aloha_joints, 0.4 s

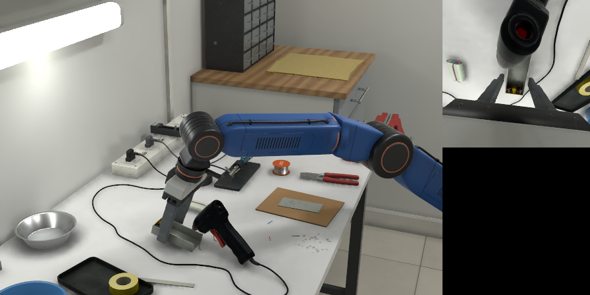R joints -87 48 35 -13 83 44, 377 925 33, 24 22 -95, -69 73 0, 68. Camera -877 1313 790, 85 -36 -38, -39 -92 0
[-1.526, 0.834, 0.615, -0.231, 1.452, 0.768, 0.53]

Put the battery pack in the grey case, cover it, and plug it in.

[-1.526, 0.836, 0.611, -0.230, 1.455, 0.767, 0.47]
